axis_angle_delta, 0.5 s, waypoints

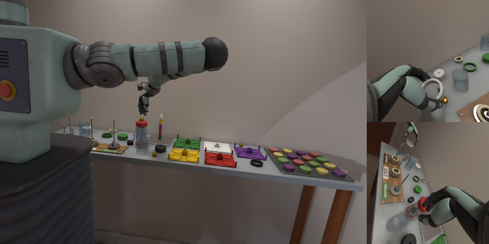R 369 -255 1046, 0 0 -100, 77 64 0, 16, tips 13 25 104, 20 54 105, 5 54 105. L 442 203 991, 2 -37 -93, -100 -5 0, 51, tips 13 -8 105, 20 -72 105, 6 -73 105. Base. Camera -522 -515 1244, 97 9 -24, 11 -99 8

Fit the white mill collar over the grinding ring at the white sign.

right position: 0.0 0.0 0.0; gripper: 1.6; thumb: 0.0 0.1 0.0; index: 0.0 -0.1 0.0; middle: 0.0 0.1 0.0
left position: -4.3 -13.7 4.0; rotation: -0.01 0.01 -1.00 9.0; gripper: 3.6; thumb: 0.1 -0.7 0.0; index: 0.0 0.3 0.0; middle: 0.0 0.2 0.0
base: 0.0 0.0 0.0
